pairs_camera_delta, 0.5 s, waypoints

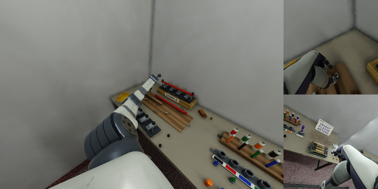R 461 395 -245, 0 81 59, 92 -23 32, 96, tips 15 -12 123, 21 106 124, 4 106 125, -13 107 122, -28 104 102. L 77 -46 998, 20 68 71, 66 44 -61, 12, tips 15 -28 125, 15 -66 126, 7 -44 74, -10 -40 66, -22 -39 59. Base. Head 67 36. Camera 608, 0 -81 -59

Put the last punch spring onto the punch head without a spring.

R: position x=+0 y=+1 z=+0 | L: position x=+1 y=+16 z=+12 rotation rx=+0.1 ry=+0.0 rz=+0.0 grip=-1 thumb thumb_x=+0 thumb_y=+0 thumb_z=+0 index index_x=+0 index_y=+0 index_z=+0 middle middle_x=+0 middle_y=+0 middle_z=-1 ring ring_x=+0 ring_y=+0 ring_z=+0 little little_x=+0 little_y=+0 little_z=-1 | base forward=+0 left=+0 turn_left=+0.0 | head pan=-0.1 tilt=+0.0
